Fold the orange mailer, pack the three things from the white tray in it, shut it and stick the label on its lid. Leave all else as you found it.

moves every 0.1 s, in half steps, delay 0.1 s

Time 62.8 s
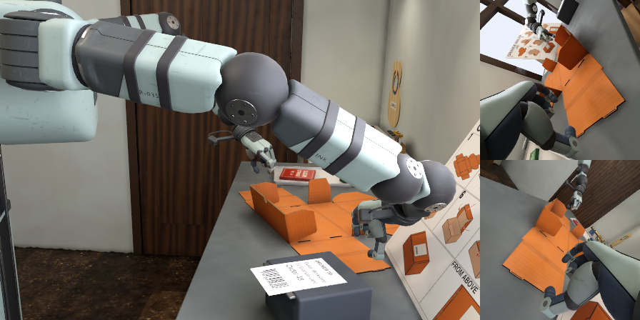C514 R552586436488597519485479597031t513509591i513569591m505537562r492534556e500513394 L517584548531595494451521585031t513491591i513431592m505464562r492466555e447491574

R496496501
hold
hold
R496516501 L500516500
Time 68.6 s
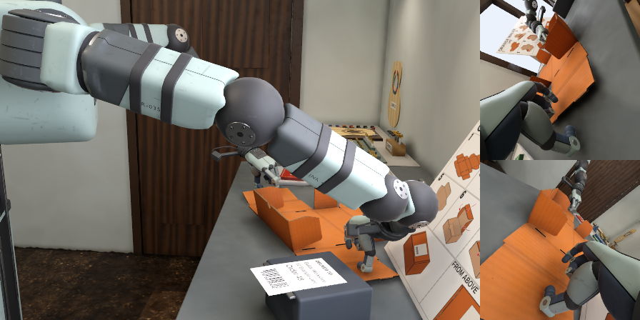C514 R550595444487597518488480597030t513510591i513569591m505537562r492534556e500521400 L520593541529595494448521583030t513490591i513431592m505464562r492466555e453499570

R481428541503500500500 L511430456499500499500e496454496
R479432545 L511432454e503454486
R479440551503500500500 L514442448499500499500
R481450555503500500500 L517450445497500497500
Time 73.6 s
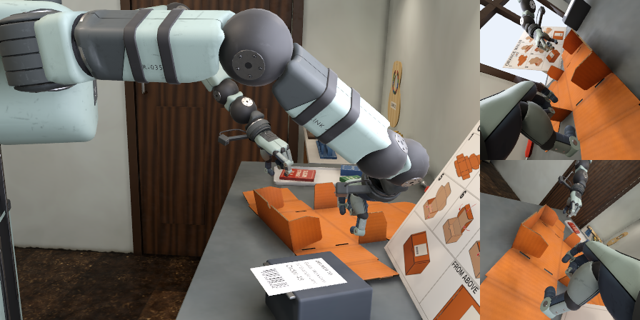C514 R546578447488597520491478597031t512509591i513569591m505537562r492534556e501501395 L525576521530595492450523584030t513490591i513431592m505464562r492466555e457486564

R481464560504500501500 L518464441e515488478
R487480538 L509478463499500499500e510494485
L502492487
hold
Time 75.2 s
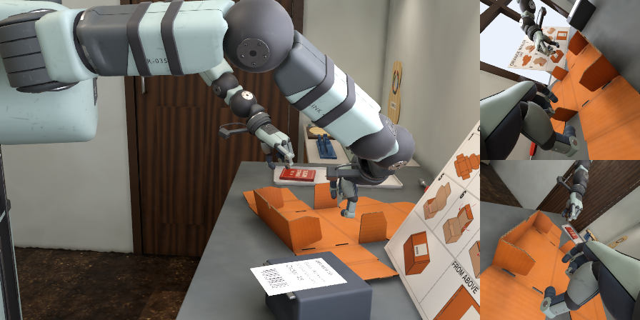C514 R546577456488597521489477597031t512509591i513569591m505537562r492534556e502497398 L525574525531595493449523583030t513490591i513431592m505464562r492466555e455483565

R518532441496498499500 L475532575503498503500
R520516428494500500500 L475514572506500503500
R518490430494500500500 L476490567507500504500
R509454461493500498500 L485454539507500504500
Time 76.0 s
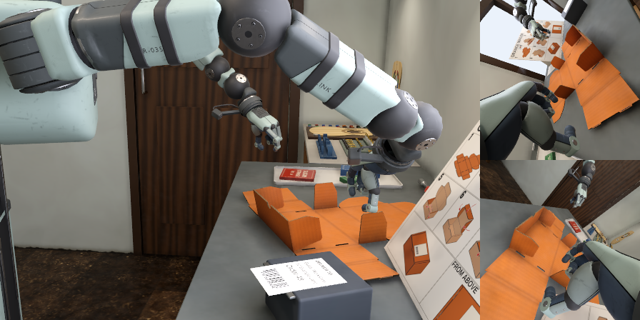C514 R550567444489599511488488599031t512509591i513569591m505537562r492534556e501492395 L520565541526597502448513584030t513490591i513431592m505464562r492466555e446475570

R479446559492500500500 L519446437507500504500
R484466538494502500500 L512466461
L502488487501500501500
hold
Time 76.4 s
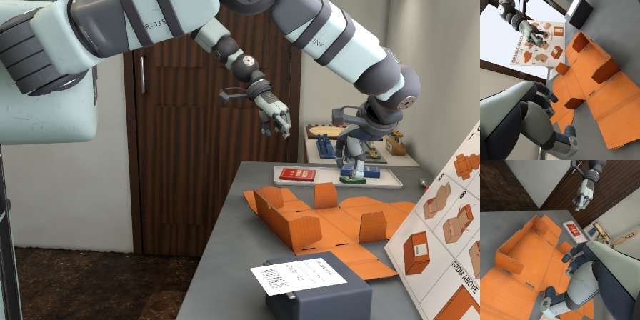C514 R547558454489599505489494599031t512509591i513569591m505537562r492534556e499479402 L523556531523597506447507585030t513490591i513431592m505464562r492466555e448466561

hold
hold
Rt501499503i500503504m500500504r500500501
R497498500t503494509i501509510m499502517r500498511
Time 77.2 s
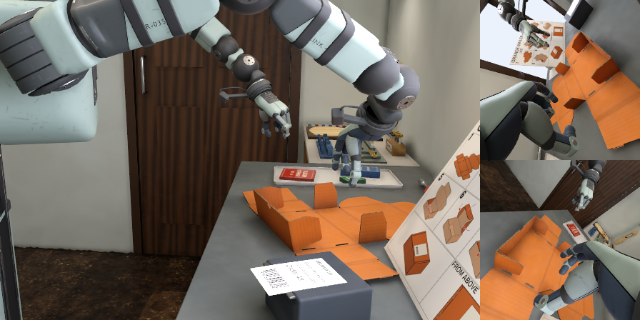C514 R547558454489599505489494599068t513495604i515588604m503564603r490549596e499479402 L523556531522597506447507585030t513490591i513431592m505464562r492466555e448466561

Rt499496499m500517500r500524501
Rr500513498
hold
hold
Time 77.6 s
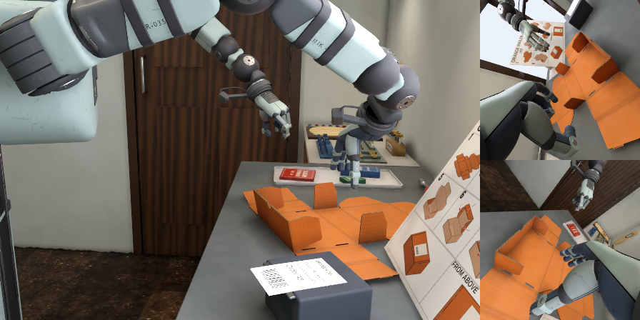C514 R547559454489599505489494599081t513489603i517589604m503589605r489587603e499479402 L523556531522597506447507585030t513490591i513431592m505464562r492466555e448466561

R488506517496504496500t500503501i500498501m500498500r500499500 L494526508497502497500
R478514532492508494500t500502501 L490552518494504494500
R475516541490512493500t500505501i500496501m500495500r500495500 L487564524492504494500
R475516541490512493500t500506501i500497501m500498500r500494500 L488562522492502494500
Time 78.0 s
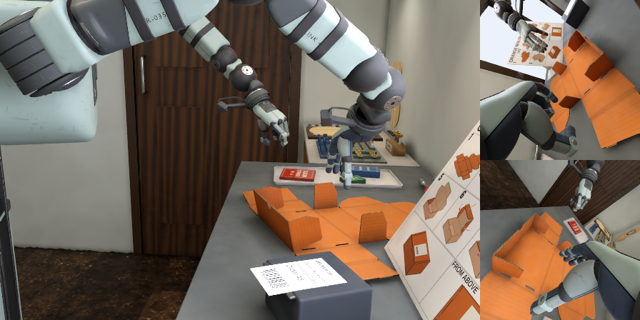C514 R544561459493600501494499600081t513491604i517586605m503587605r489587603e498475407 L522565534525597502449512585030t513490591i513431592m505464562r492466555e450473565

R474518536490512493500t500501500i501500500r500500499 L488562520493502493500
R477518534490510493500t500503500i500499499m500497500r500499500 L490560518493504493500
R478518532490510493500i500499499m500495500r500496500e497492531 L488562520493504493500
R480520531492510494500t500503500i500497499m500495500 L490556518494504494500
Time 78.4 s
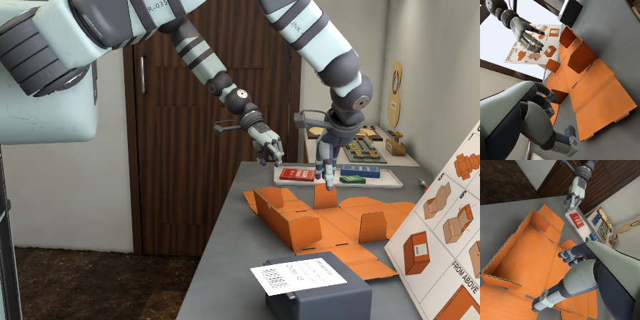C514 R539565467498600493502507600073t513496605i517581607m503583605r489584602e496470414 L520579539530595496452519586030t513490591i513431592m505464562r492466555e451486570

R481524527493508496500t500504500i500496499m500495500 L493534510
R485526525496506496500t500505500i500495499m500495500r500496500 L496510501499500499500
R488530520496504496500i500499499m500495500r500496500
R491534514497504497500t500504500i500497500m500495500r500496500
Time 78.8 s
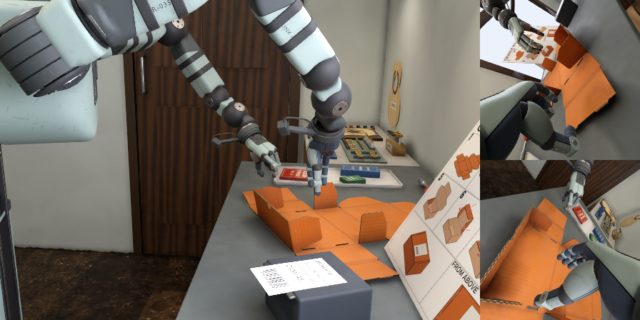C514 R536571472500599489507511599064t513500605i517577606m503578605r490579602e496471419 L520584541531595494453521586030t513490591i513431592m505464562r492466555e451490571

R496538510t500504500i500497500m500495500r500496500
R500540508t500504500i500496500m500495500r500495500
R500538506t500504500i500497500m500495500
R499536504499500499500t500504500i500496500m500495500r500495500
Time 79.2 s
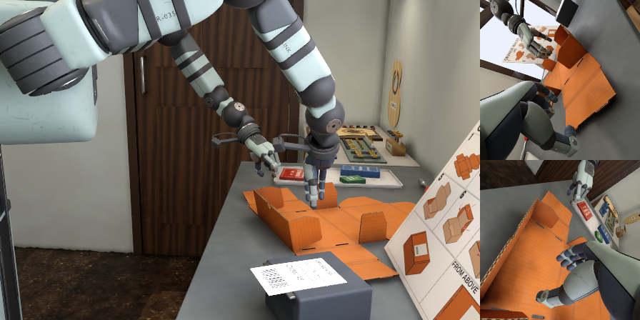C514 R536579475500599488509512599055t513504605i517573606m503572605r490574602e498476423 L520584540531595494453521586030t513490591i513431592m505464562r492466555e451490571

R500538503t500504500i500496500m500495500r500495500 L499498499
R500540503t500504500i500496500m500495500r500495500
R500540500t500504500i500496500m500496500r500495500
R499536499t500504500i500496500m500497500r500496500
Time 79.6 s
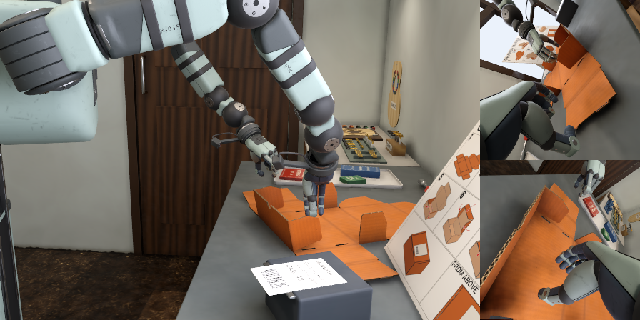C514 R536588476501599487509512599046t513509605i517569606m503566605r490568602e500483425 L520584541531595494453521586030t513490591i513431592m505464562r492466555e451490571

R497530497t500504500i500495500r500497500
R499524499t500504500
R499522499t500506499i500496499m500498499
R497524494t501516497i500492498m500495499
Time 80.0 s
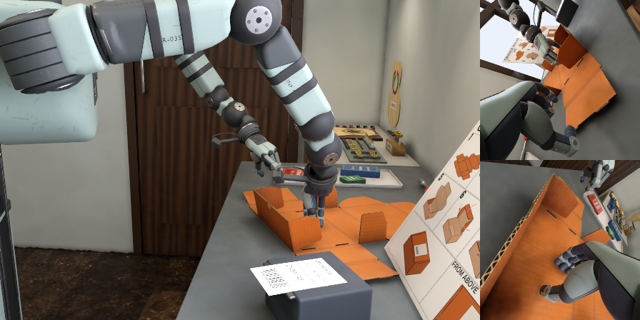C514 R536594476501599488509511599037t513513605i517562605m503564605r490565602e501488426 L519584540531595494453521586030t513490591i513431592m505464562r492466555e451490571

R497524491t500501500i500502500m500501500
Ri500504502m500502501
Ri500506502
Ri501507503m500504502
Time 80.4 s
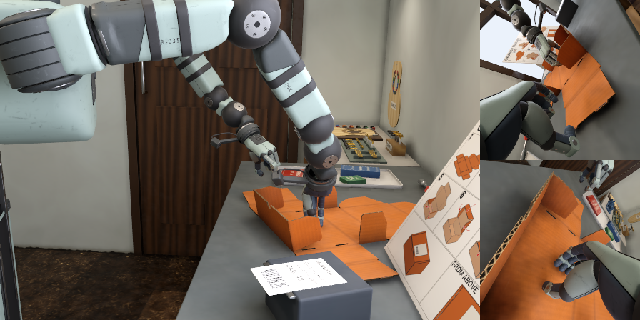C514 R536594477502599490509510599030t513517604i517559604m504561604r490565602e501490426 L519584541531595494453521586030t513490591i513431592m505464562r492466555e452490571

Ri501508502m500504501
Rm500505501
Ri500509502 L503500497
Ri500509502m499504501 L504500496
Ri500510502
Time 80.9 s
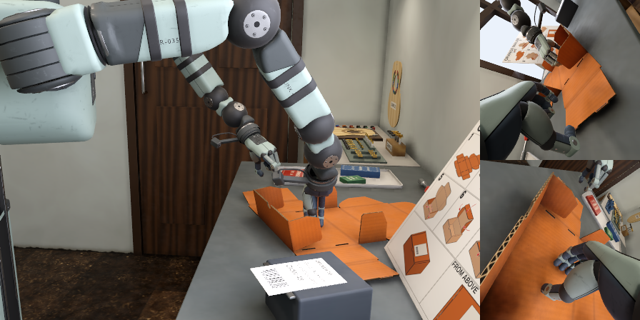C514 R536594477502600490509510599034t513515604i518561605m504563605r490565602e501490426 L519584540531595494453521586030t513490591i513431592m505464562r492466555e452491571

hold
Ri500511502
Rm500503501
Ri500512501m500502501 L504510499
Ri500513501 L506534497500496503500
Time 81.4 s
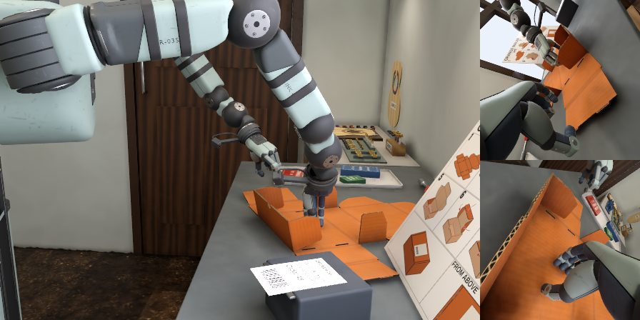C514 R536594477502600490509509599035t513515604i518561605m503565605r490565602e501490426 L520584540531595494453521586030t513490591i513431592m505464562r492466555e452491570

Ri500513501 L504550493499494504500
Ri500514501 L504550490
Rm500501501 L509534480
Ri500515501m500500501 L512510463
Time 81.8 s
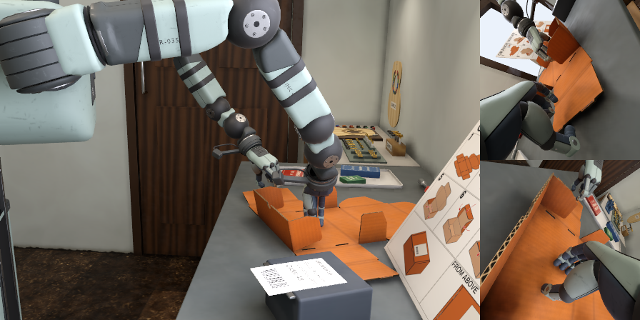C514 R536594476502600490509509599035t513515604i518561605m503565605r490565602e501490426 L521593539530595494451521584030t513490591i513431592m505464562r492466555e455498569

L514482454
Ri499516500m501500501 L514452454e506460489
L513434456e500448492
Ri499517500m501499501 L516432454497500500500e500452489
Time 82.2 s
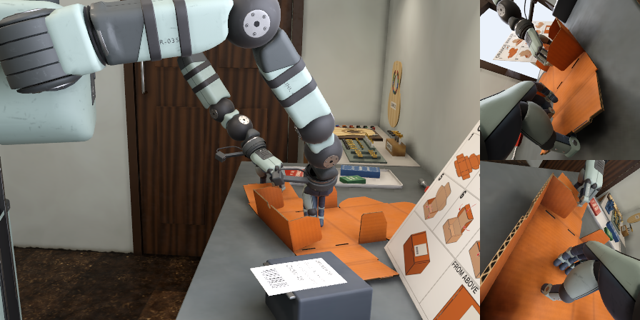C514 R536594476502600490508509599035t513515604i518561605m503565606r490565602e501490426 L523590531530595494451520584031t513491591i513431592m505464562r492466555e457495566

L516438448e503454483
Ri499517500 L517446442497500500500e506462480
Rm500499501 L519454440
L518464438497500497500
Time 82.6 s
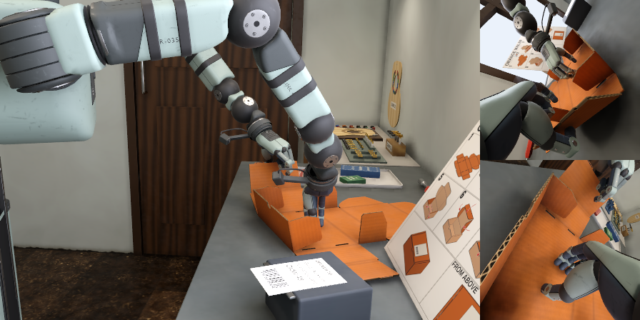C514 R536594477502600490508509599036t513515604i518563605m504565605r490565602e501490426 L526576520530595493450522584031t513491591i513431592m505464562r492466555e458485563

Rm500498500 L515474449
Ri500516500 L509488475
hold
Rm500497500
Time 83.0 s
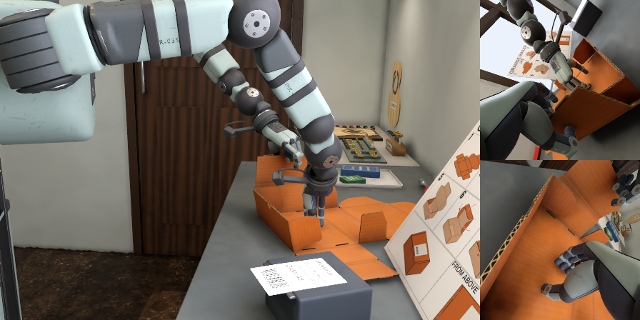C514 R536594476502600491508509599037t513515604i517564605m503565605r490565602e501490426 L529570510531595492451524584031t513490591i513431592m505464562r492466555e460482558

L498508513
Ri500514501 L491522539501500501500
Rm500501500 L483534561503500503500
Ri500513501 L480540566t500501500
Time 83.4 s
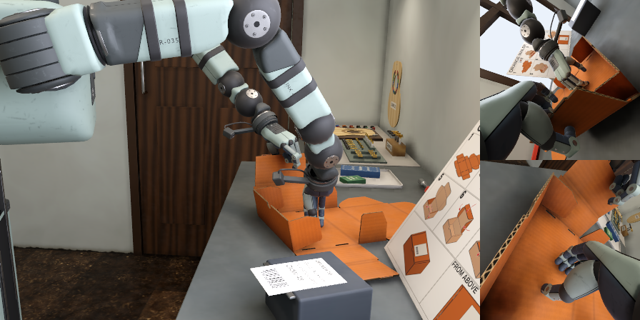C514 R536594476502600491508509599036t513515604i517565605m503562605r490565602e501490426 L528572514531595492451523584031t513490591i513431592m505464562r492466555e459483560

L480538566503500503500
L480530569
R496508493i501513501 L483510563504500501500
R497476491 L486480555507500504500
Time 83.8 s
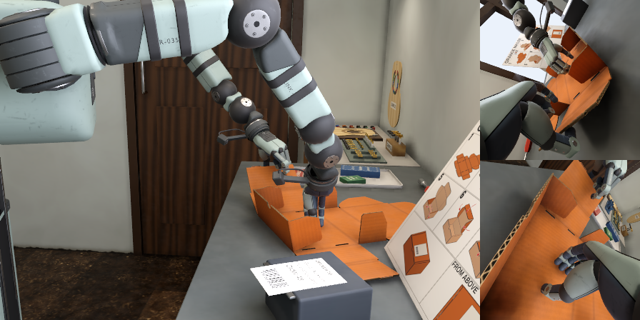C514 R536594476502600491509509599036t513515604i517565605m503563605r490565602e501490426 L524580529529595494450521584031t513491591i513431592m505464562r492466555e456487566

R507444490499494499500t500497500i501514499m500503500r500503500 L491450534508500506500e474454508
R523424483503486494500t500493500i500501499m500507500r500506500 L494432503508500503500
R534426475506480492500i500495499r500506500 L500428475508500503500
R547434471507476490500i499493500 L509434455508500506500t500499500
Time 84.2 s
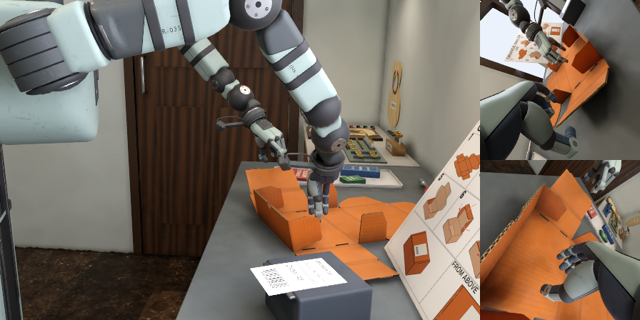C514 R539584474503599490504510599047t513513605i518578606m503566605r490567602e500482423 L522571537527596499450515585031t513491591i513431592m505464562r492466555e450479568

R554442467509474492500 L518444444508500506500
R557446470509474492500 L519452440507500504500
R556448471510474490500i500499500 L514462451506500503500
R553446471509474489500 L505478476
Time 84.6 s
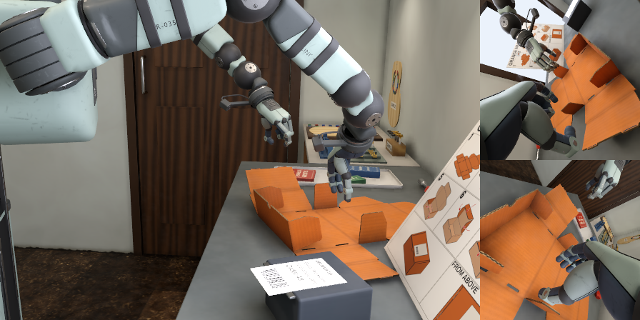C514 R551571468511599498485504599050t513509605i517571606m503570605r490571602e500482417 L525559526523597504449508586031t513490591i513431592m505464562r492466555e452468559

R540456475506478492500
R519476488 L497500500
R503496497501498499500
R497500500
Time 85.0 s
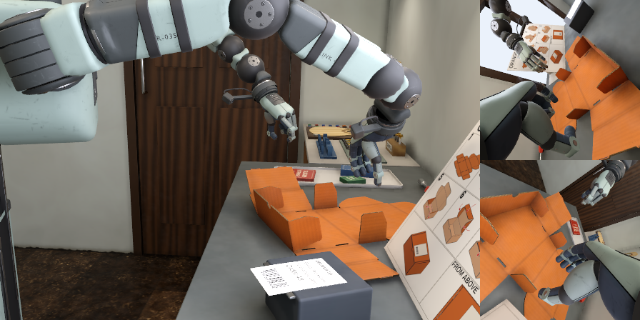C514 R561562464516599505471500596050t513508604i517571606m503570605r490571602e502487414 L526556523523597506449507586031t513490591i513431592m505464562r492466555e452465557

hold
hold
hold
L496500501
L493498501
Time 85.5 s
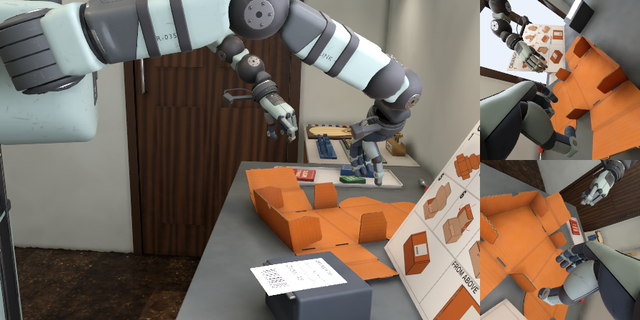C514 R561562464517598505471500596050t513508604i517571606m503570605r490571602e502487413 L526556523523597506449507586031t513490591i513431592m505464562r492466555e452466557

L494498500
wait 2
Lt500501500i500500501
Lt501503505i500496507m500500508r500501503
Lt502509511i502488512m499493525r500500519
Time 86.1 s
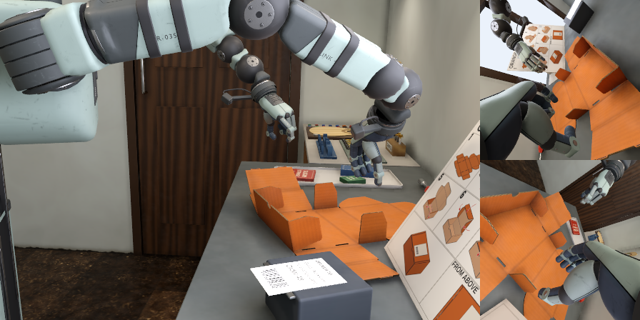C514 R561562464517598505471500596050t513508604i517571606m503570605r490571602e502487414 L525556523523597506449507586031t513491591i513430592m505464562r492466555e452465557

Lt500515512i503484511m498471540r498479541
Lt499516507i504486505m498454534r498456544
Lt499511502i504493501m499457518r497445528
Lt500505500i502497500m500474504r500464508
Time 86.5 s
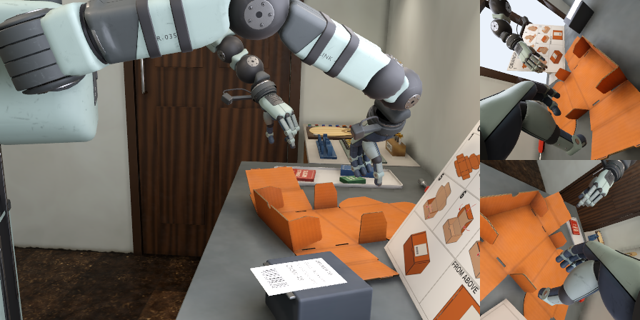C514 R561562464517598505471500596050t513508604i517571606m503570605r490571602e502487414 L525556523523597506449507586065t513504603i515414604m504441601r490452595e452465557

Lt500502500m500486500r500483498
Lt499502500r501492498
Lr500494499
Lt500501500
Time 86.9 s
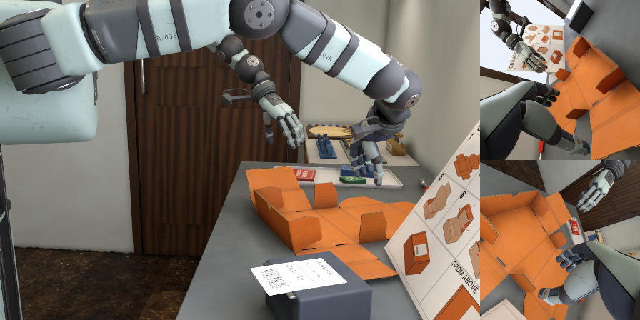C514 R561562464517598505471500596050t513508604i517571606m503570605r490571602e502487414 L525556523523597506449507586081t513510603i518410604m503412606r489414602e452465557

L504500496500502500500t500497501i500503501m500502500r500501500
R497500500 L516504493501506501500t500497501
R497502500 L523508489503508503500t500497501i500503501m500503500r500503500
R497504500500502500500 L526508486501508504500t500497501i500503501m500501500r500504500
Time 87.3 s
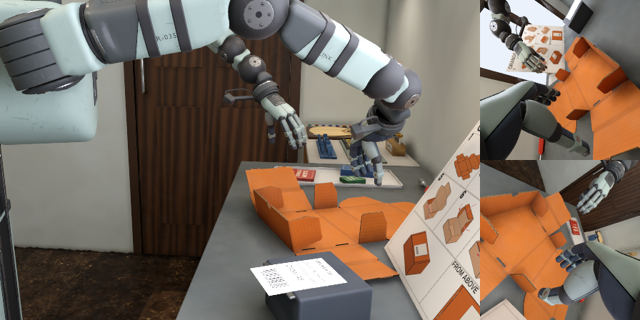C514 R561562464517598505471500596050t513508604i517571606m503570605r490571602e502487414 L527557522522597506451506587081t513509604i517413605m503412605r490412602e454466556

L526508486500508503500t500488503i500508502m500504500r500506500
R496502501 L524508488501508501500t500497500i500503500m500502500r500502500
L523508489501510501500t500497500i500502500m500504500r500503500
R496502501500502500500 L524508488501510501500i500501499m500505500r500504500
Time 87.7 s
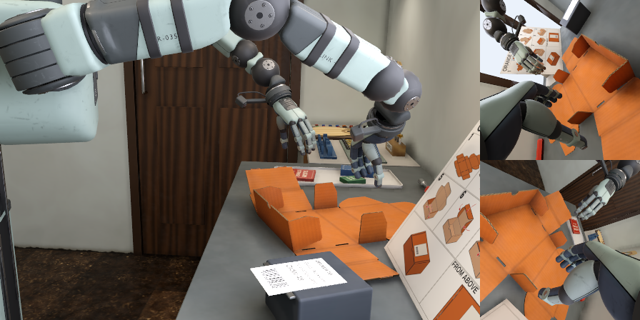C514 R561563464517598505472500596050t513508604i517571606m503570605r490571602e502487414 L533559520520598505457504590071t513501606i517419606m503416605r490417602e459471552

R497502500 L524508488503508503500t500498499i500503499
R497502500 L523508489501508504500t500497500m500505500r500505500
R496504499499502501500 L521508490500508503500t500497500i500504500m500505500r500505500
R496504501 L519508490501506501500t500496500i500505500m500505500r500505500
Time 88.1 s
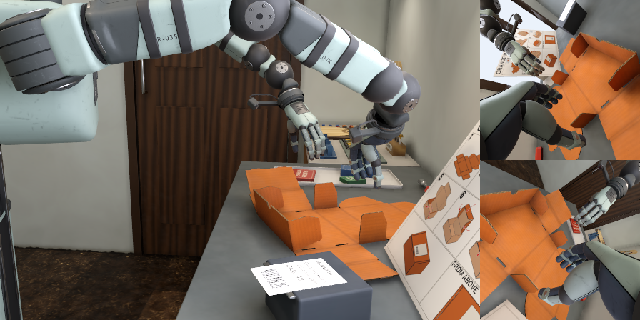C514 R561564464517599505473500596050t513508604i517571606m503570605r490571602e502487414 L540561517517598505464502593066t513500605i517422605m503421605r490422602e465478547

R496504501 L516508490501506501500i500506500m500505500r500505500
R496504501501500501500 L514508492500506503500t500496500i500505500m500505500r500504500
R497510500500500503500t500502500i500498500m500498500r500498500 L514514492500506503500t500496500i500505500m500505500r500505500
R497518500499502504500t500504500i500499500m500499500 L517524492500506506500t500496500i500504500m500505500r500504500
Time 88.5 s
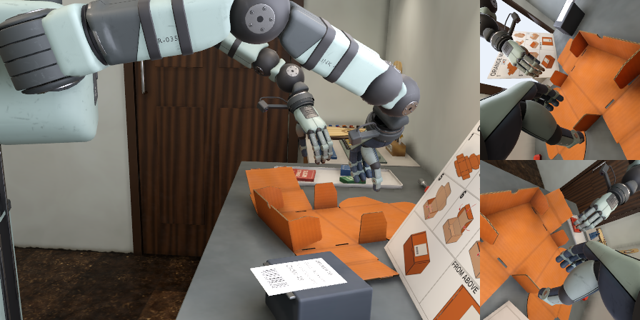C514 R560566465515599504474500596050t513508604i517571606m503570605r490571602e502489414 L543563515516599505468501595057t513496605i517427605m503427605r490427602e468482545

R496526501499502504500t501514499i500494500m500496500r500496500 L514532492498506507500t500496500i500505500m500505500r500505500
R499532501500500506500t500502500i500498500m500497500r500498500 L507534496498502507500t500496500i500504500m500505500r500504500
R497536500498500507500t500503500i500496500m500495500r500495500 L501534499498500507500t500496500i500505500m500505500r500505500
R494534500498500507500t500501500m500499500 L497534500497500506500t500496500i500504500m500504500r500504500
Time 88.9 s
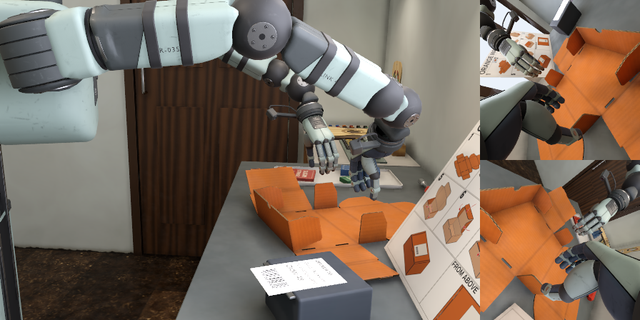C514 R561571465512599504474500597038t513517604i517567606m503567605r490568602e503495415 L547570514511599504471500596047t513492605i517433605m503433605r490432602e472491541

R496530501497500506500t500511498i500493499m500497499r500494500 L497534500497500506500t500494500i500505500m500505500r500505500
R497530500497500506500t500501500i500497500m500497500r500498500 L497532500500500506500t500496500i500505500m500504500r500504500
R497530500498500507500t500502500i500495500m500495500r500496500 L497530500500500506500t500494500i500505500m500505500r500505500
R497530500500500506500t500500501i500496500m500496500r500496500 L497528500497500506500i500504500m500504500r500504500
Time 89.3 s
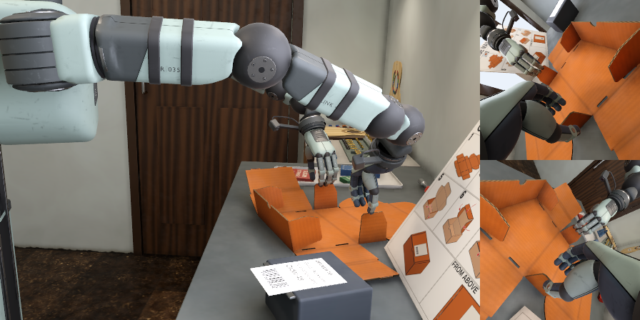C514 R561579465506600502474500597029t513521604i517562605m503564605r490562602e504505418 L547577514506600502471500596036t513487605i517438605m503438605r490438602e473501539

R494520500t500500501i500497500 L496520499t500495500
R493506501499500501500t500509498i500495499m500497499 L494508500
R493498498t499500500i500499500m500499500 Lt500489498i500506499m500504499
Rt500505499i500497500m500499500 L494498500t500498500i501500500m500501500
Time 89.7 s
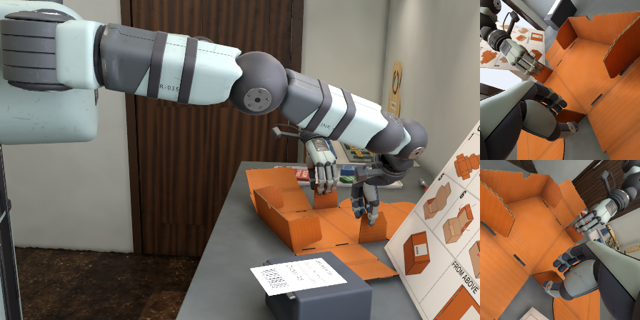C514 R561584465503600501474500597025t513521604i517559605m503560605r490559602e503514420 L547582514504600501471500596027t513482605i517442605m504442605r490441602e474507538

Rt501511497i500493498m500497499r500495500 Lt500497500i500503500m500503500r500504500
Rt500500501i500498500m500498500r500496500 Lt500498500i500503500m500504500r500505500
Rt500500501i500497500m500496500r500494500 Lt500496500i500504500m500505500r500505500
Rt499498502m500497501r500494500 Lt500496500i500504500m500505500r500505500
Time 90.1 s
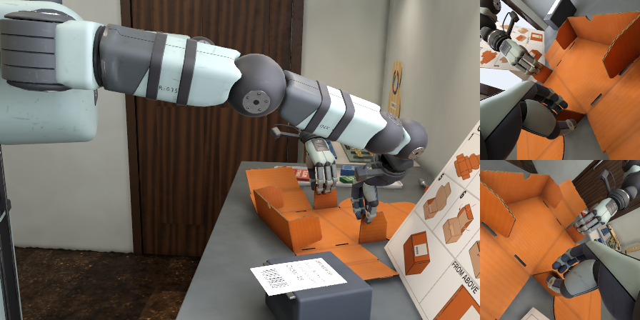C514 R561584465503600501474500597013t513529603i517553604m503557604r490555602e502514420 L547582514504600501471500596019t513477604i517445605m504445605r490444602e474507538

Rt500502501i500497501m500496501r500494500 Lt500496500i500504500m500505500r500505500
Rt500504500i500496500m500496500r500494500 Lt500496500i500504500m500505500r500505500
Rt500505500i500496500m500495500r500494500 Lt500496500i500504500m500505500r500505500
Rt500505500i500494500m500495500r500494500 Lt500496500i500504500m500505500r500505500
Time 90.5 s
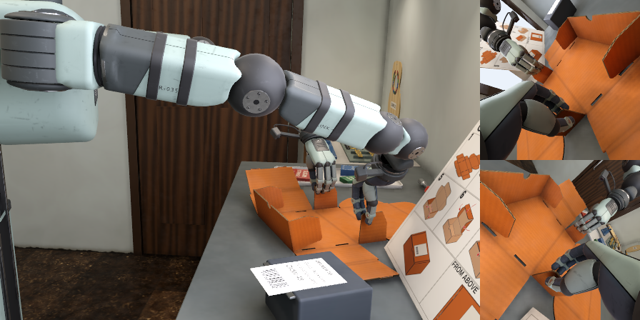C514 R561584465503600501474500597012t513528605i517551605m503553605r490549603e502514420 L547582514504600501471500596009t513472604i517450605m504451605r490450602e474507538

Rt500505500m500495500 Lt500496500i500504500m500505500r500505500
Ri500495500m500495500r500497499 Lt500496500i500505500m500504500r500505500
Rt500500499i500495500m500495500r500499499 Lt499500500i500505500m500501500
Rm500495500 Lt501488496i500505498m500504498r500505500
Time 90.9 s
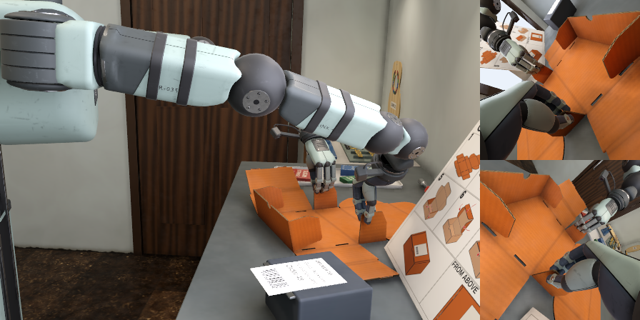C514 R561584465503600501474500597002t513531605i517546606m503547605r489545603e502514420 L547582514504600501471500596001t513469605i518455605m503456606r490456603e474507538

Rt501512496i500495498m500498499r500497499 Lt503475488i499511493m500507495r500504498
Rt503525490i499489494m500496497r501497499 Lt505466480i499516490m501510494r501506497
Rt505536481i499483490m501493495r501495498 Li499515491r501507497
Ri499482490m501492495r501494497 Lt504468482m501510495r501506497
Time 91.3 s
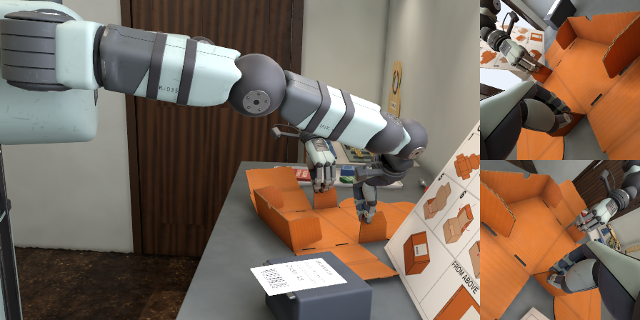C514 R561584465503600501474500597000t513533604i517543605m503544605r489544603e502514420 L547582514504600501471500596000t513467604i517457604m503457605r489457603e474507538

Lt504469482r501507497
Rr501493497
Li499515493
hold
hold
